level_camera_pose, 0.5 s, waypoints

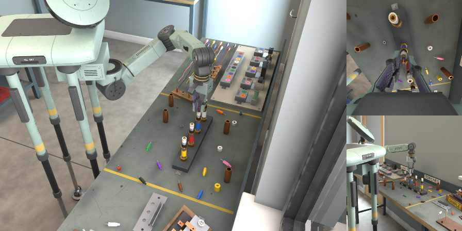R 113 831 1046, 0 100 0, 81 0 -59, 18. Base. Camera 1854, 0 64 77, 100 0 0
R528708512500600500581500441018 B500500500

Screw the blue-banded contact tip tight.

R528708512500600500585500553018
